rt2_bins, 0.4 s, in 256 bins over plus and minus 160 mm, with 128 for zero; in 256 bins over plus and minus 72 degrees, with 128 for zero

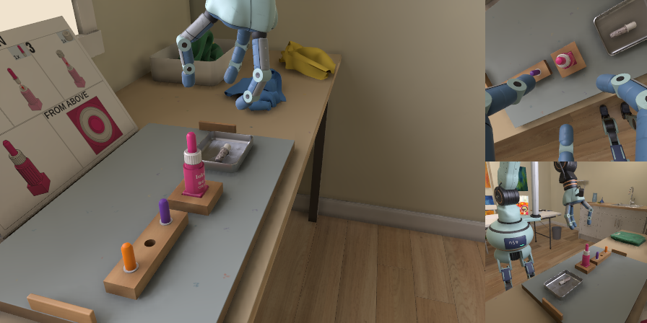R 504 197 232, 29 11 -95, -64 -71 -28, 75, tips 0 -46 146, 39 22 147, -39 23 147. Base. Camera 185 643 417, 47 -73 -50, -85 -53 -2

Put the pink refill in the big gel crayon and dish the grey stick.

0 118 124 139 130 120 131 120 128 128 128 128 128 128 128 128 128 128 128 128
